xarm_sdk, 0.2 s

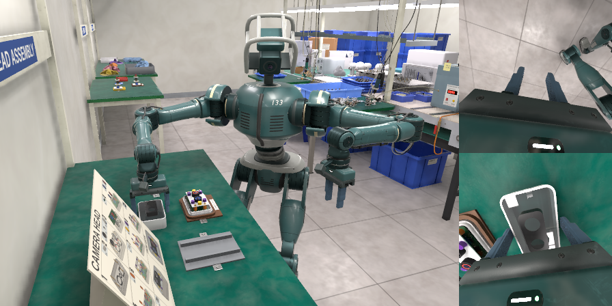R 548 -259 834, 0 0 -100, 61 -79 0, 95. L 378 318 897, -1 1 -100, -73 -69 0, 45. Base. Camera 1410 350 1434, -87 -33 -36, -35 94 0
right.set_servo_cartesian([547.9, -258.8, 833.8, -179.8, 0.0, 37.8])
right.set_gripper_position(737)
left.set_servo_cartesian([378.0, 318.5, 896.7, -179.8, 0.8, -46.5])
left.set_gripper_position(347)
base.move(0.0, 0.0, 0.0)

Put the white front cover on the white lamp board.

right.set_servo_cartesian([547.9, -258.8, 823.8, -179.8, 0.0, 37.8])
left.set_servo_cartesian([378.2, 318.7, 896.4, -179.8, 0.8, -46.5])
